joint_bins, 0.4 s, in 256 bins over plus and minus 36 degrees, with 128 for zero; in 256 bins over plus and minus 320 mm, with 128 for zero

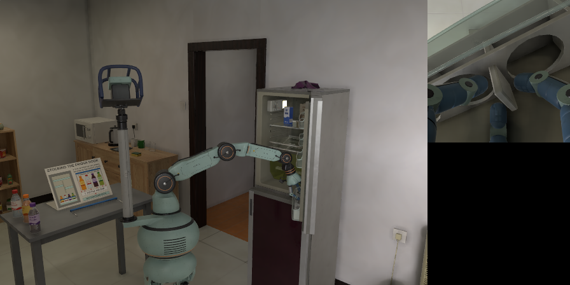R joints 100 61 45 -3 52 -7, -181 -772 1009, -21 -37 -91, 3 -93 37, 29, tips 0 -21 146, 22 13 146, -18 10 146. Torso joints 290. Base. Camera -1882 352 1761, 92 -32 -21, -32 -95 0

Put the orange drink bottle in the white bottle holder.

128 122 134 128 128 128 50 128 128 128 128 128 128 128 128 128 128 128 128 128
